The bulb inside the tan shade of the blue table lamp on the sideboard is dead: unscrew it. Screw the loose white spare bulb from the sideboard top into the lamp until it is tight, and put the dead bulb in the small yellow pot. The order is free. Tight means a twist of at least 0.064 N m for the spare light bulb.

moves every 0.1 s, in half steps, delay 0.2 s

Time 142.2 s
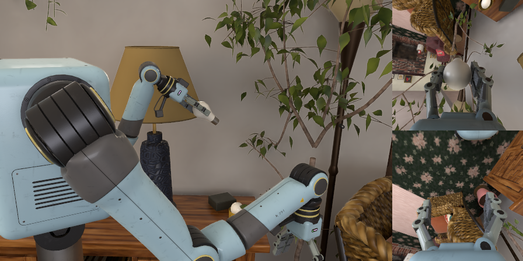C516 R566636428499600500452500588104e500604392 L506558535578557525464509593055e429597524

R498498500 L442406485510512495500
L434412502514510501500
L424420521517508509500
L416430531519504512500
L411436534517500515500
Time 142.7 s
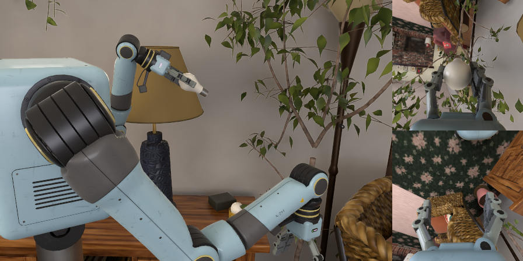C516 R566636428499600500452500588104e500604392 L493534532583551522473504596055e417573549

L406438526513496515500
L401442517507494515500
L401446511505490514500
L404452506501488512500
L410456502499488510500e370406461
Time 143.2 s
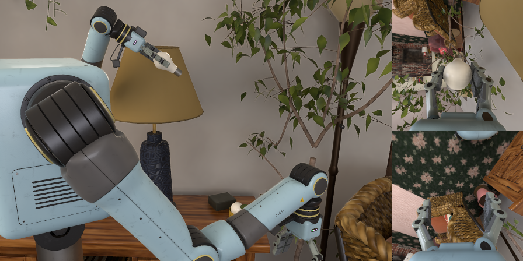C516 R566636428499600500452500588104e500604392 L469519538576558530471489595055e382540558

L416462501497488510500e354400436
L420464503493488513500e347390407
L424462505491488515500e371398397
L426452504489486513500
L428440508489482511500
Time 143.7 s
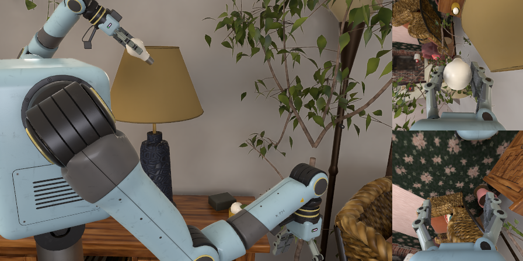C516 R566636428499600500452500588104e500604392 L448509539566566536462488592055e348515541

L451440534487476511500
L480444566485474509500
L508458592485474509500
L521466605485474509500
L525472606487476511500
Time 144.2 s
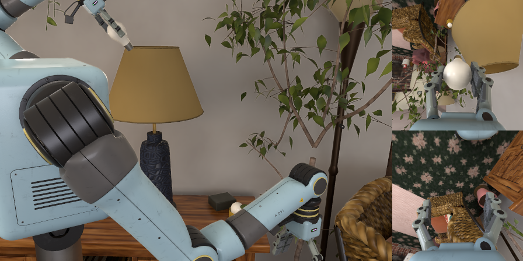C516 R565636428499600500452500588104e500604392 L435495547552577538447495585055e339490518

L523472602489478509500
L525478600491482509500
L529482602489488509500
L535492603489496511500
L537498603491502511500
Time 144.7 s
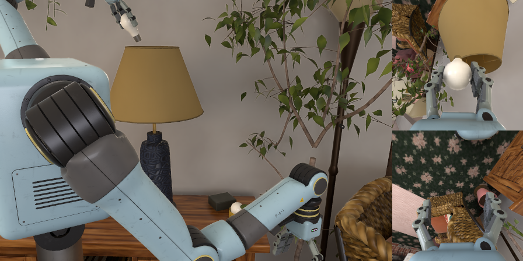C516 R566636428499600500452500588104e500604392 L442488572538585535433499575055e359470518

L534506593493504511500
L527510580491504511500
L519514559493502509500
L511516539493500507500
L504512520496500504500
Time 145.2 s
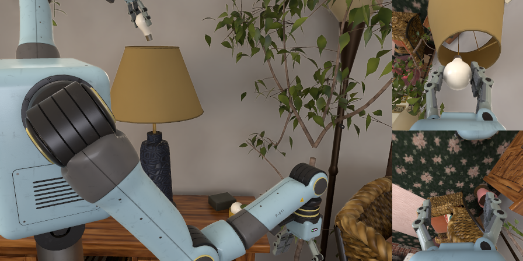C516 R566636428499600500452500588104e500604392 L451488595531592526435500576055e385466526

hold
hold
hold
hold
L503510508496500502500
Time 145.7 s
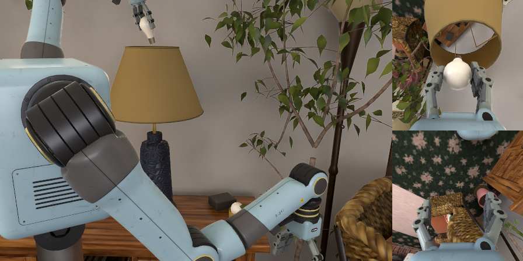C516 R566636428499600500452500588104e500604392 L452490599528593524436500576055e389466528

L506522518493500507500
L511542531485500513500
L514560541482500520500
L514582541478500526500
L509596533478500528500
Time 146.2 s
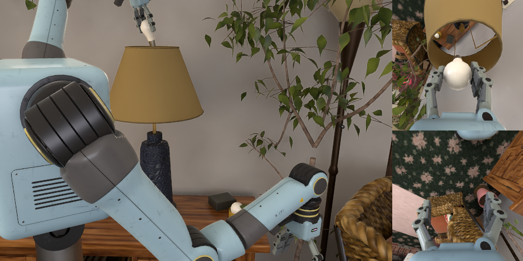C516 R566636428499600500452500588104e500604392 L453496603523596517436502577055e401470534

L504604526480500528500
L502608522486500523500
L502608518491498515500
L501606516
L499598510498498500500
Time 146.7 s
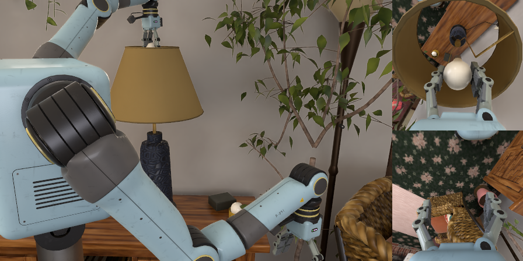C516 R566636428499600500452500588104e500604392 L456521611501600501436500577055e418485543

L496586504
L495576494498498500500
L495568486496498500500
L494556482498496498500
L496544482504492496500
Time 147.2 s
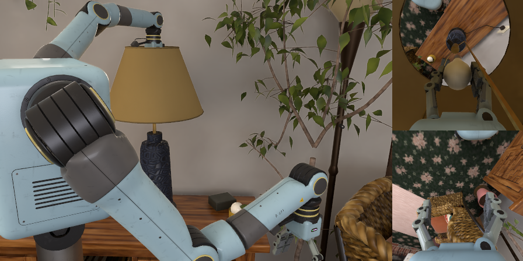C516 R566636428499600500452500588104e500604392 L456545612499600498434501575055e412488547

L497532486506488495500
L499522488508486495500
L501516492508488497500
L502512496506490497500
L500506498
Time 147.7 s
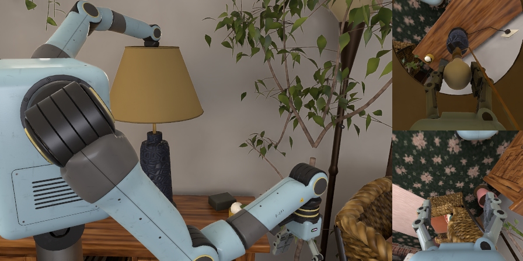C516 R566636428499600500452500588104e500604392 L455554609502600502428500569055e404487547

hold
hold
L500500498
L500502498
L500504500
L500506500
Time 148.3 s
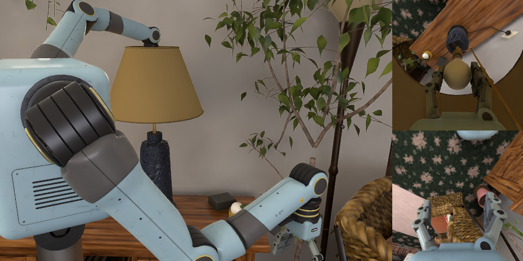C516 R566636428499600500452500588104e500604392 L455556609503600504426500567055e403487547

L500506500
L498508500
L500498498
hold
hold
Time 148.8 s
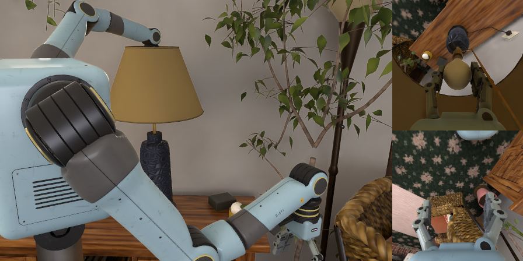C516 R566636428499600500452500588104e500604392 L455557609503600503426500567055e403487547

hold
hold
hold
L498500498502518500500
L498500498502538498500
L498500498500560498500
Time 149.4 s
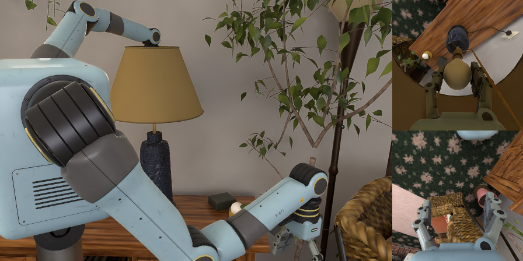C516 R566636428499600500452500588104e500604392 L455557609503600503426500567055e403487547

L500500498500572498500
L500500498500576500500
L500500498500568500500
L498496498500542498500
L498494498
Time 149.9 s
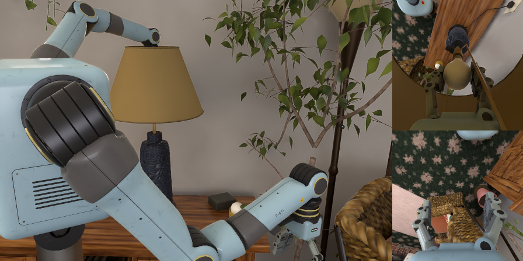C516 R566636428499600500452500588104e500604392 L456557609504600502473500596055e403488547

hold
hold
L498498498500500500500
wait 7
L498496498500496500510
L498494498500484500508
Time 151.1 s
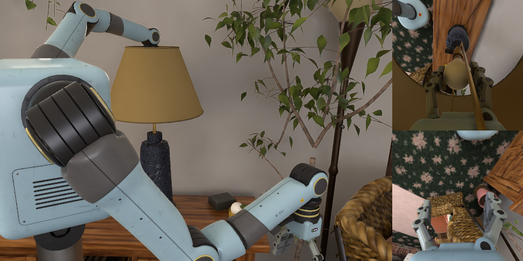C516 R566636428499600500452500588104e500604392 L456557609504600501485499599055e403488548

L500494498500450500500
L500496498500418500500
L500498500500398500500
L500500500500402500500
L500500500500434500500
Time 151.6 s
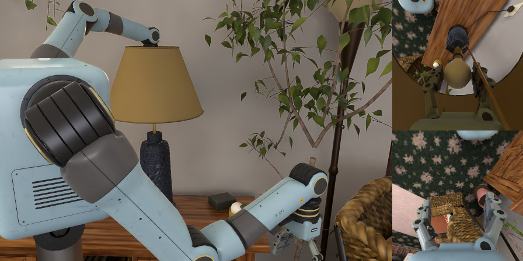C516 R566636428499600500452500588104e500604392 L455556609504600503440500580063e403487547

hold
hold
hold
L498500498500500500489
hold
hold
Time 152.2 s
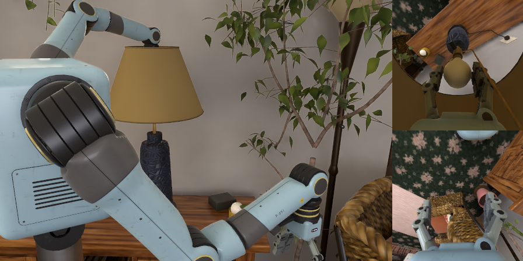C516 R566636428499600500452500588104e500604392 L456556609503600504419500559063e403487547

hold
L500498500500526500500
L500498500500568500500
L500500500500602500500
L500500498500616498500
